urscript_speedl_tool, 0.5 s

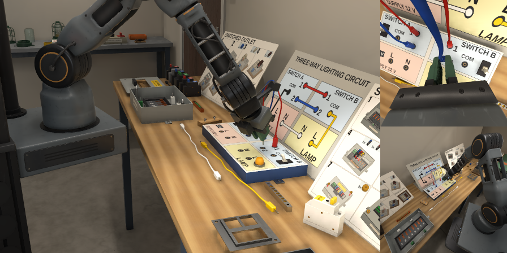R 201 405 1049, 43 77 47, 72 2 -69, 11. Base. Camera 492, 0 35 94, 100 -1 0

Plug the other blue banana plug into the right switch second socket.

speedl(in_tool([-0.005, -0.001, 0.008, 0.00, 0.00, 0.00]), a=5)
rq_move(255)
set_base([0.000, 0.000, 0.000])
